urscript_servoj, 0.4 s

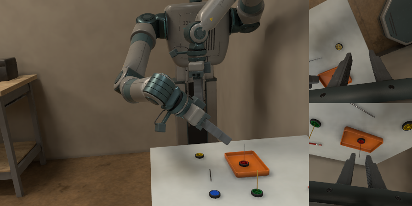R joints 59 14 -38 55 -93 94 103, 718 -44 111, -20 71 -68, -97 -26 1, 26. L joints 122 -7 -133 100 125 -45 155, 520 -79 155, 0 1 -100, -97 26 0, 44. Torso joints 724. Camera 1529 -245 458, -96 0 -27, 3 100 -8
servoj([1.0317, 0.2487, -0.6668, 0.9631, -1.6239, 1.6407, 1.7979]) # right
rq_move(203) # right
servoj([2.1258, -0.1301, -2.3257, 1.7427, 2.1756, -0.7840, 2.6972]) # left
rq_move(168) # left
set_torso([0.724])

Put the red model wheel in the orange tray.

servoj([1.0582, 0.2691, -0.6600, 0.9506, -1.6056, 1.6721, 1.7914]) # right
